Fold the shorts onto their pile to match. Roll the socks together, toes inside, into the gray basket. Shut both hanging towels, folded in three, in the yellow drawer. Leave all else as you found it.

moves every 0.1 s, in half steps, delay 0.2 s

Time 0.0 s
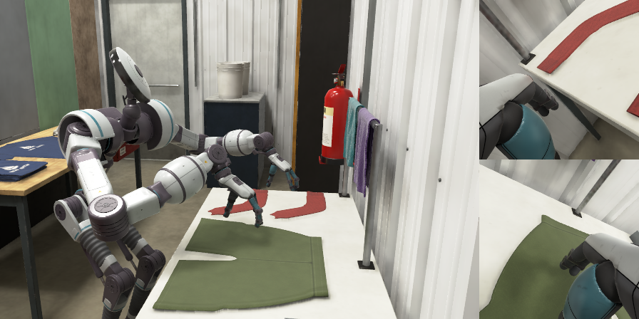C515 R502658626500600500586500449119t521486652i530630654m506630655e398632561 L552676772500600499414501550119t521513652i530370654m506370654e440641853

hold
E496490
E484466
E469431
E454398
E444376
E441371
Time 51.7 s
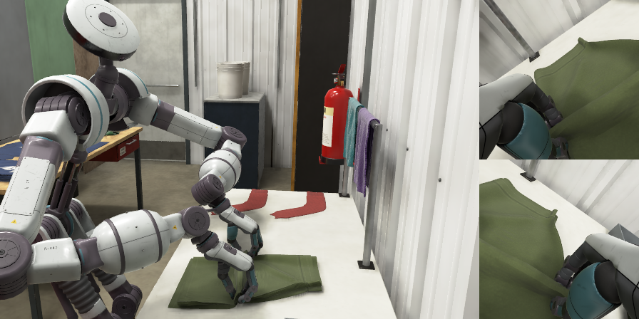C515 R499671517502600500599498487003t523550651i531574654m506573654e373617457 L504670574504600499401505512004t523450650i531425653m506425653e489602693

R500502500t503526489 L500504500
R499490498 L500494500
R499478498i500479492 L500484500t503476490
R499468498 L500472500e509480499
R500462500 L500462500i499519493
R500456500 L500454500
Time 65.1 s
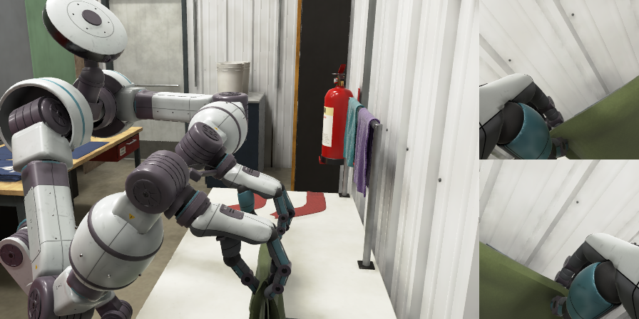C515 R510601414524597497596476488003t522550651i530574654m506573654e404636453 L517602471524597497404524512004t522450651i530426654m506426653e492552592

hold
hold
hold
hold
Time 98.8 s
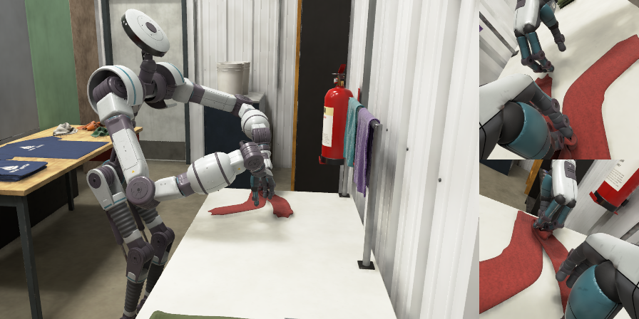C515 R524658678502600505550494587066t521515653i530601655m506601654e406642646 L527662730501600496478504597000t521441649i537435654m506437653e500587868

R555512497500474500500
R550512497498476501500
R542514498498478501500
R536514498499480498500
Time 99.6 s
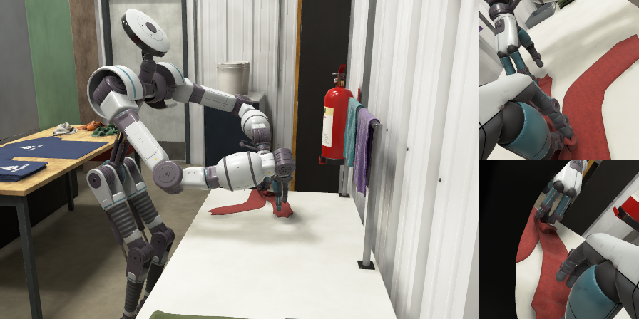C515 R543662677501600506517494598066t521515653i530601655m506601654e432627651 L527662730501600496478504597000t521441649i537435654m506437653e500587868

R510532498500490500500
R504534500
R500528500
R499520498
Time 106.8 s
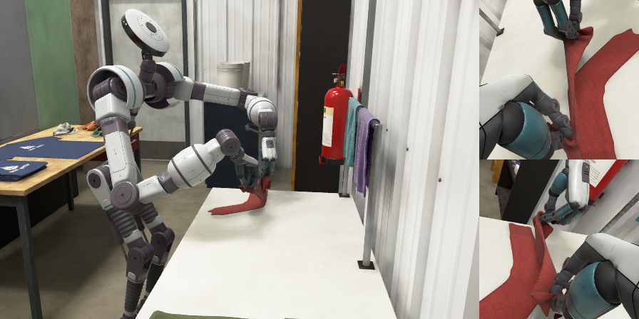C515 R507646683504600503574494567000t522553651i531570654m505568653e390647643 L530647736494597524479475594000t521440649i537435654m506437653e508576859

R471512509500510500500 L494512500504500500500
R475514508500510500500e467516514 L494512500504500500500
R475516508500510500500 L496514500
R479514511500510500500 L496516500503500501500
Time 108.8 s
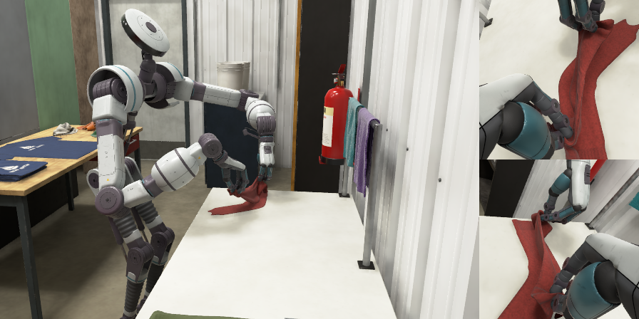C515 R494652687504600503585495553000t522553651i531570654m505568653e375653648 L527652736493595530479469593000t521440649i537435654m506437653e509578856

R481520501502506495500 L490516502496500500500
R478522500504506494500 L487520501496500500500
R478526500503506492500 L487524501495500498500
R478528500503506492500 L485526500490500497500
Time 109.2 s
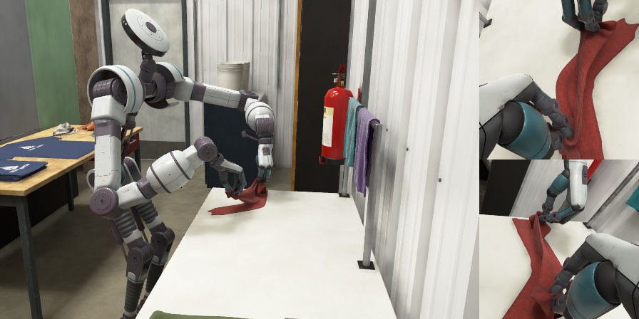C515 R491655687508600504586491550000t522553651i531570654m505568653e368654649 L525655736494596528479471593000t521440649i537435654m506437653e508580857

R478530498502506495500 L482524499486500497500
R480530498502506499500 L481526497483500496500
R481528497500504500500 L482526492481500495500
R486526497498504501500e475506512 L485524491481500495500e483514526
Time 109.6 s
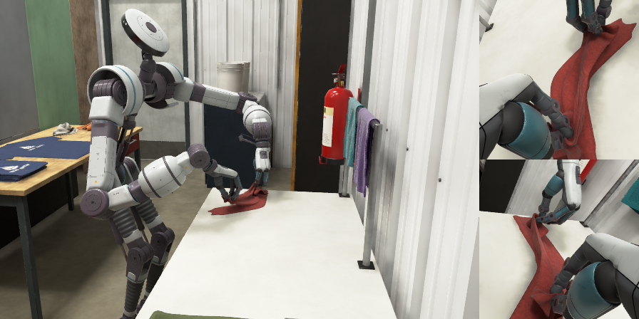C515 R487660687512599506588486546000t521553651i531570654m505568653e357656652 L522660736495597522478477595000t521440649i537435654m506437653e505583860

R488522496497504503500e485506510 L488520492481500495500
R491518499498502505500 L491518493481500497500
R496514500497500508500 L491516495481500497500m500507496
R499510498497500508500 L496512495483500496500
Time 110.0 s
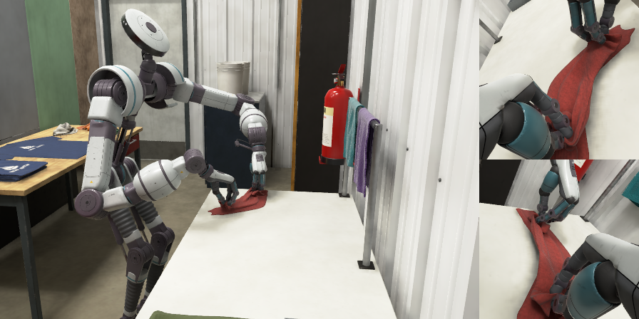C515 R484666686512599505589487543000t521553651i531570654m505568653e352658655 L519665733498600510478490597000t521440649i537435654m506437653e502586865

R499508498496500506500 L494510496486500497500
R499506498
L499502498496500500500
R500500500501500502500
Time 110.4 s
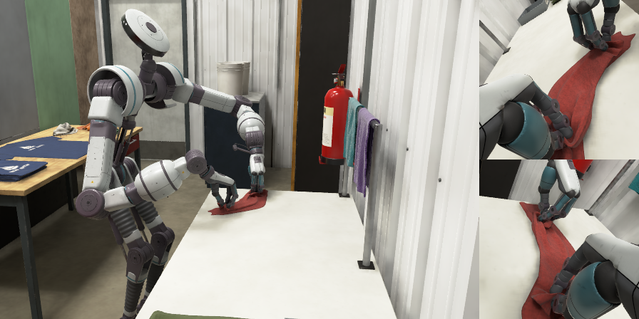C515 R483668686507600503590492543000t521553651i531570654m505568653e353657654 L518667732501600498478502598000t520440649i537436654m506437652e498589869

hold
hold
hold
hold
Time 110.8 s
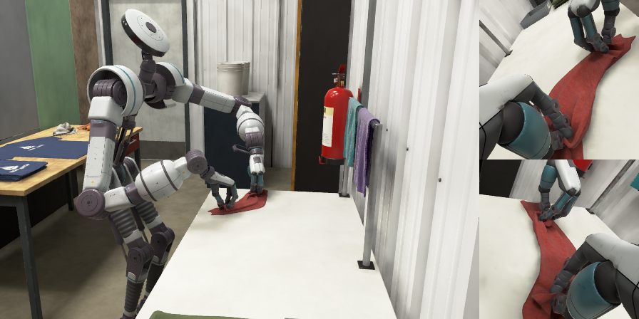C515 R483668686506600503590493543000t521553651i531570654m505568653e354657654 L518668731501600496478504598000t520440649i537436654m506437652e498589870

hold
R502498499498500501500 L509498501500508500500
R504498500499500503500 L519494499500516500500
R506500500498500505500 L529496497500520500500
R507504497 L527504498500522500500
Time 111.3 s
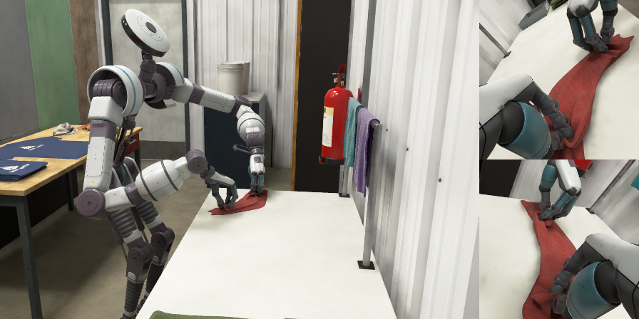C515 R483668686506600502590494543000t521553651i531570654m505568653e354657654 L519667731501600496481504598000t520440649i537436654m506437652e498589870

R506506498 L521508498500524500500
R500510500m501492497 L511512500500524500500m501507497
R496510500498500501500t503519492i499484494m501494498 L503512501500518500500t504487494i493513494m501504498
R495508498499500503500t501504499i499494498m501499500 L502510506500510500500t502501501i494505498m500499501
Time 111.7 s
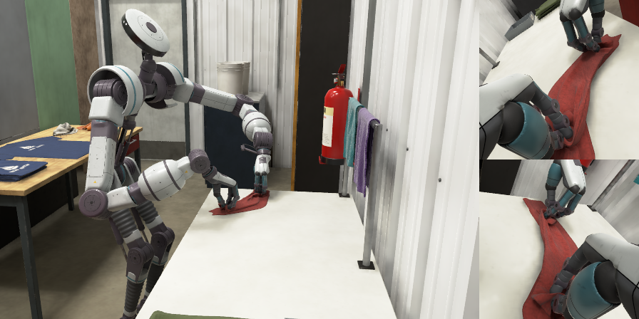C515 R484669686503600502590496544000t521553651i531570654m505568653e357657653 L524668731500600496497504600000t520440649i537436654m506437652e501587867

R497502497t500491501i499503500m501504501 L501506508t502515504i496495500m500492502
R496502495t500492502i499502500m500503501 L501504508501502502500t503514504i497497500m500496501e503492501
R494502496t500489502i499505500m500506501 L500504506501504502500t503519504i497494500m500492501
R494502496t500494501 L500502506500504500500t501513503i497496500m500495501
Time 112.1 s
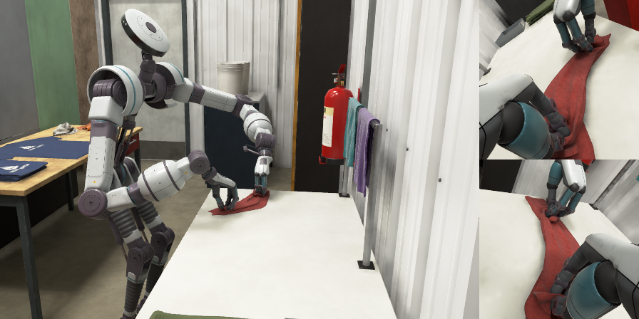C515 R483670685502600501590497544002t521548652i530571654m506571654e356657653 L524669732500600496504504600000t521445651i532432654m506433654e501587866

R495500498t500494500i500507500m500507500 L501504508502504499500t501514502i497493500m500492501
R495500498t500498500i500503501m500504501 L501504508502504499500t501512502
R495502498t500496500i500505501m500506501 L501504508500504500500t501514501i499492500m501491501
R495502498t500498500i500504500 L501504508500504500500t500512501i500495500
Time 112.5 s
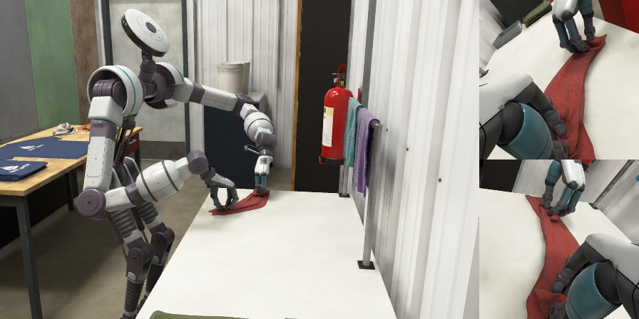C515 R482670685502600501590497544017t521540653i530577654m506577654e355657652 L524669733500600497507503600010t522457653i528426654m506427654e501586866

R495500498t500495500i500507500m500507500 L499504509t500513500i501493500m500494500
R495500498t500498500i500503500m500503500 L499504507500504500500t499512501i501494501m500496500
R497502497t500496500i500505500m500505499 L499504507t499513500i501493500m499495500
R497502497 L500504506500504500500t499512500i501496500m500497500
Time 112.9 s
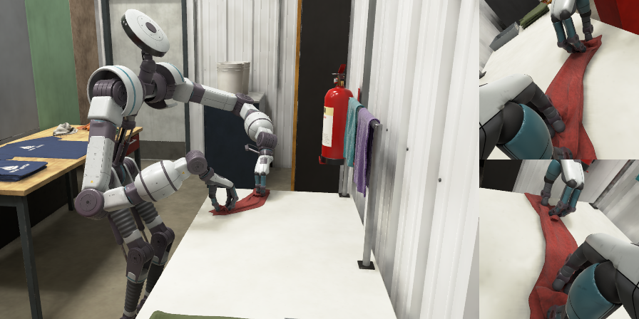C515 R481670684502600501590497544027t521536653i530583655m506584655e353656652 L524669734500600497510503599028t523467653i528418654m506419654e501586867

R494502496t500494500i500506499m500505499 L501506508t499514500i501494500m500494500
R494500496t500497500i500503500m500503500 L501504508501502502500m500496500
R495500498t500495500i500505500m500505500 L499502507t500509500i501495500m500494500
R495500498t500496500 L499502507t500507500i500495500m500494500
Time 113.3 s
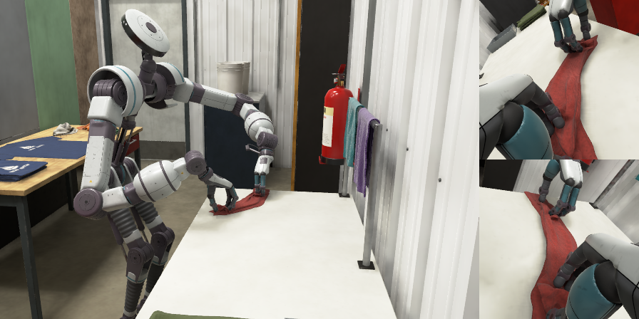C515 R479670684502600501590497544037t521532653i530589654m506589654e352656652 L524670736500600497512503599046t521479653i530412654m506413654e501586868

R495502498t500493500i500506499m500506499 L500502506t500505500m500492500
R494500496t500496500i500504500m500503500 L500500506t500504500i500495500m500492500
R496500495t501494500i500506500m500504500 L500502506i500495500m500493500
R496500495m500500501 L500502506t500503500i500493500m500493500
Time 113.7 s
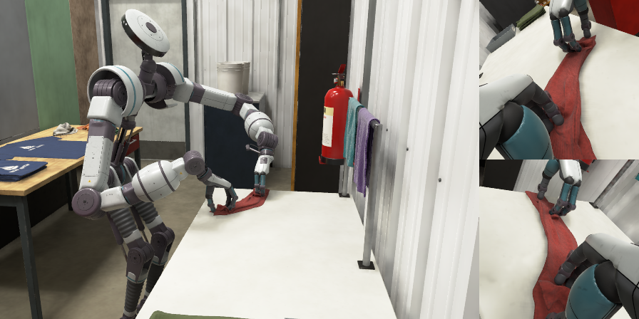C515 R478670683502600501590497544049t521526653i530594654m506595654e351656651 L524670737499600497512503599059t521486653i530406654m506405654e500585869

R495500498t500493500i500507500m500503501 L500502506i500494500m500498500
R495500498t500497500i500501500m500501500 L500500506t500504500i500493500m500499500
R495502498t500495500i500502500m500505500 L500500506
R495502498t500498500i500499500m500503500 L500502506t501505500i500495500m500498500
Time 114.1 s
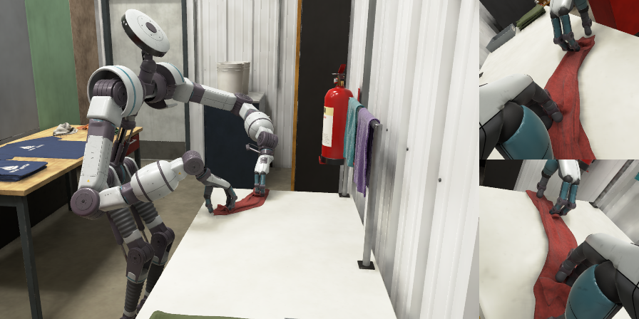C515 R477670682502600501590497544060t521520653i530601654m506598655e350655651 L524670738499600497512503599067t521487653i530399654m506399654e500585870

R493500499t500495500i500502500m500506500 L499502507t501505500i500495500m500497500
R493500499t500498500i500500501m500503500 L499500507
R495500498t500495500i500504500m500505500 L500502506t500506500i500494500m500497500
R495500498t500495500i500505500 L500502506i500496500m500497500
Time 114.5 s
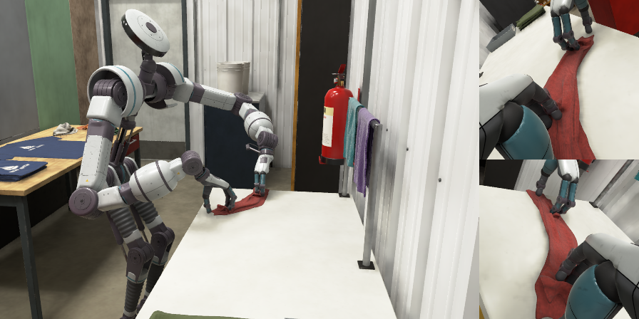C515 R476670682502600501590497544067t521516653i530602654m506604655e348655650 L524670740499600497512503599073t522489653i530394654m506397654e499585871

Ri500505500
Ri500502500m501500500 Li500499500
Rm500499500
Ri500499500 Li499500500
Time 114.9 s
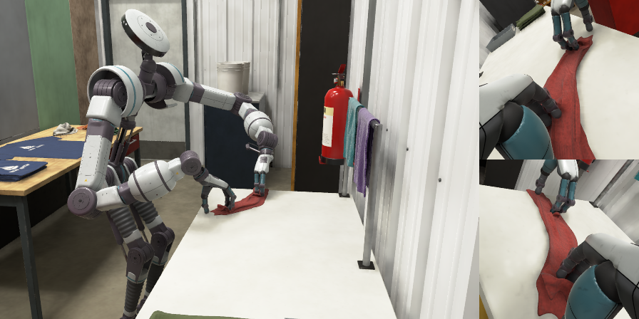C515 R475670682502600501590497544077t521510653i530607655m506608655e347655650 L524670740499600497512503599079t522492653i530391654m506394654e498585872

Li500501500
R499504498501500497500m500498500 L500494500t499502500
R499506498501500493500 L500482500
R499508498503500492500t500502500i500497500m500497500 L501470502t499501500i500501500
R500506500t500505500m500499500 L503464501t500499500
R503508501t501514500i500492500m500497500 L503466501t500498500
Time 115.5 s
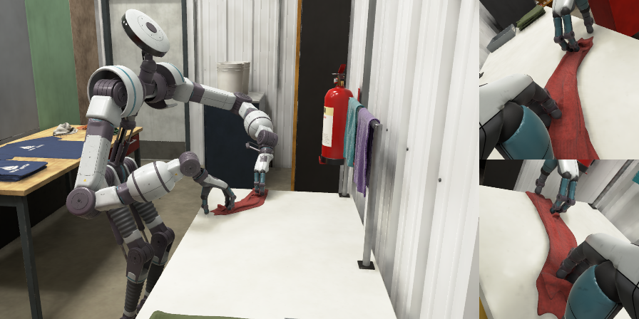C515 R475670681505600502590494544076t521510653i530606655m506606655e346655651 L524667741499600497512503599079t521493653i530392655m506394654e498584872

R507508501t502525498i500486499m500493499 L502470499t500497500i500501500
R508508503t502527498i500486499m500491499 L502474504e500482506
R508508503t502528494i500483497m500488498 L500476506498500501500
R506504504t499490501i500504501m500497501 L499476513
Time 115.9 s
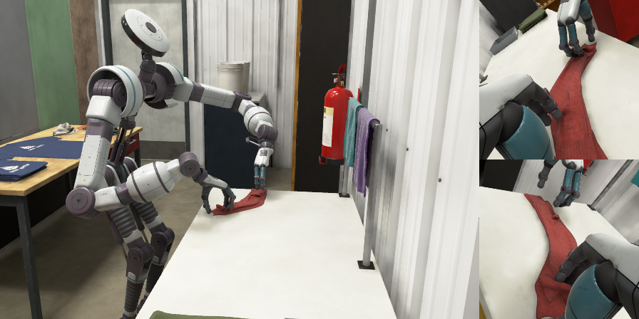C515 R476671682505600503590494544052t522525653i530594654m506600654e345655651 L524661741500600497512503599077t521491653i530394655m506394654e498582873

R503502503i500510501 L496476521
R503502503t499484503i500510502m500500502 L496476532497500499500
R505506502t499490502i500504501 L494476539
R505506502t500498501i500496500m500497500 L492478549498500501500
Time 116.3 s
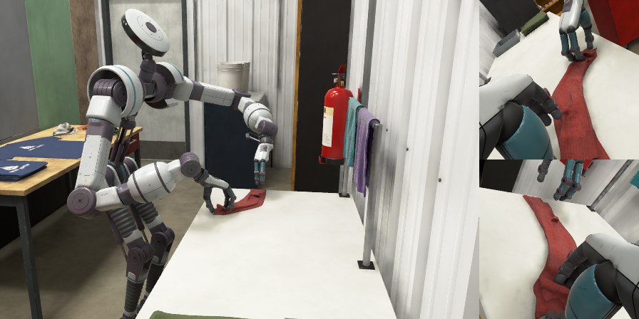C515 R477671682506600503590493544048t522527652i530595654m506595655e346655652 L524656744500600496512504599076t521490653i530394655m506394654e497579876

R505506502t500502500i500497499m500499499 L490476556
R504508500t501511499i500493499m500497499e502506510 L489480563496500502500
R505508502t501520496i500489498m500494498 L488482567
R505506502t501524495i500487498m500493498 L489486569
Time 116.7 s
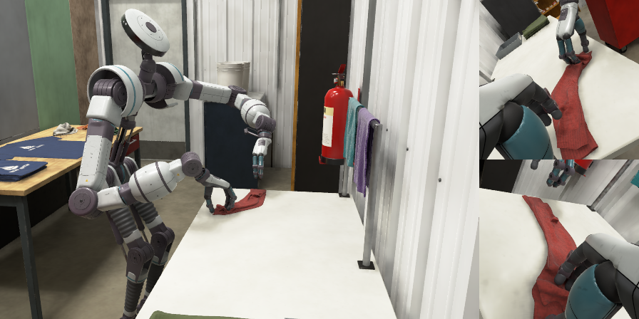C515 R478670683506600503590493543048t522524653i530593654m506592654e347655652 L522651754500600494512506599076t521490653i530394655m506394654e491575885

R508504503t502527492i500484496m500490498 L487486568498502501500
R507502501t502520493i499486496m500491498 L485488564496500502500
R505502502t501512496i499489498m500492499 L484490561
R503500503m500494499 L485492558496500502500
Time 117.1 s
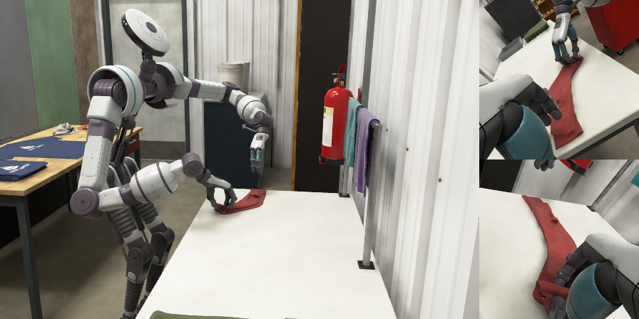C515 R479671683506600503590493544006t523553647i530577651m506582652e348656653 L520648768500600492513508599076t521490653i530394655m506394654e481571896

R505500502t501506499m500496500 L486494555
R505502502t501508498i500491498m500495500 L487496553496500502500
R505502502t500506499i500493498 L485496549496500502500
R505502502t500508498i500491498m500496500 L485496547496500502500
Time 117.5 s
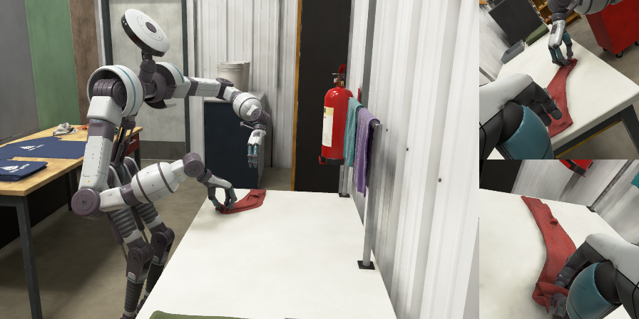C515 R480671684507600503590493544001t523555647i529575652m506576652e349657653 L517646780500599489513511599076t521490653i530394655m506394654e472566905

R505502502t500507498 L484496545
R505502502t501513495i500486496m500494499 L483498544496500502500
R505504502 L484498541
R505504502t502518492i500484494m501493497 L487498538
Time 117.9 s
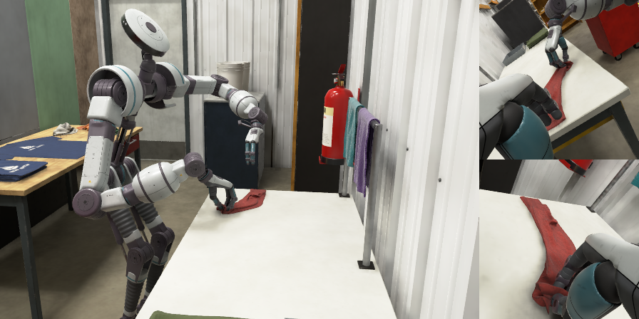C515 R481671684507600503590493544000t523554649i529575653m506574653e350657654 L513645789499599487512513598076t521490653i530394655m506394654e464562911

R505502502t502520492i500483494m501493497 L488498535498500501500
R507504501 L488500533
R507504501i500482493 L487500531496500502500
Rt502521491i500481493m500492497 L489500531
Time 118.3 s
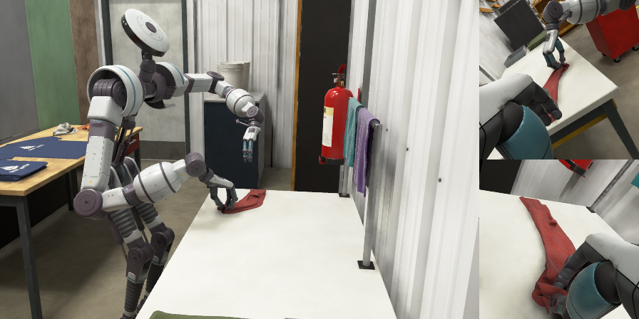C515 R482671685507600503590493544000t523555649i530575654m506571652e351657654 L510645797499599485512515598076t521490653i530394655m506394654e457557915

R503504501i499481493 L490500530
L492500523
Rt502521490i499480492
Rt502522490m501492497
